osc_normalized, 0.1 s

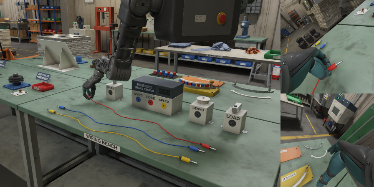R 364 -459 431, 8 3 -100, -42 -91 -6, 96, tips 15 -12 123, 21 106 124, 4 106 125, -13 107 122. L 538 311 41, 11 -6 -99, 18 -98 8, 8, tips 15 -35 124, 24 -60 125, 7 -56 125, -10 -42 56. Base. Camera -854 689 536, 84 -43 -32, -45 -89 1

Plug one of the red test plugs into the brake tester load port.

[0.000, 0.000, 0.000, 0.000, 0.000, 0.000, -1.00, 0.000, 0.000, 0.000, 0.000, 0.000, 0.000, 0.000, 0.000, 0.000, 0.000, 0.000, 0.000, -0.111, -0.044, 0.047, 0.060, -0.098, -0.106, 1.00, 0.000, 0.000, 0.000, 0.000, 0.000, 0.000, 0.000, 0.000, 0.000, 0.000, 0.000, 0.000, 0.000, 0.000, 0.000]
